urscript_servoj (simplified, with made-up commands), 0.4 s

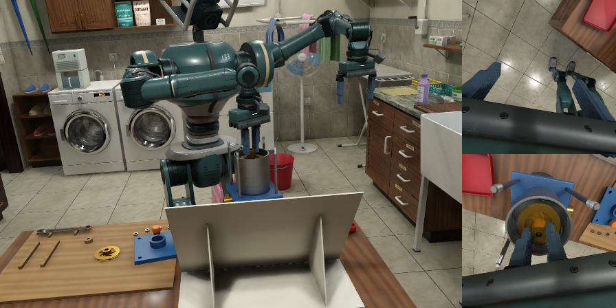R joints 91 16 -85 84 -89 95 -124, 480 -22 1091, 0 0 -100, 21 -98 0, 21. L joints -18 116 21 105 114 -85 23, 395 406 1168, 0 0 -100, 0 -100 0, 110. Torso joints 490. Base. Camera 1488 -484 1463, -88 35 -33, 39 92 -6
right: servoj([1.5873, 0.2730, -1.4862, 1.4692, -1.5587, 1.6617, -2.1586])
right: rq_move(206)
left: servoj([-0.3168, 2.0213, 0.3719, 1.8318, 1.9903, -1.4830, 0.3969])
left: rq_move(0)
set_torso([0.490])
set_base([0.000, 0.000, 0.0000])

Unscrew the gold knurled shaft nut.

right: servoj([1.5825, 0.2798, -1.4797, 1.4725, -1.5637, 1.6565, -2.8308])
right: rq_move(255)
left: servoj([-0.3192, 2.0233, 0.3729, 1.8308, 1.9914, -1.4819, 0.3970])
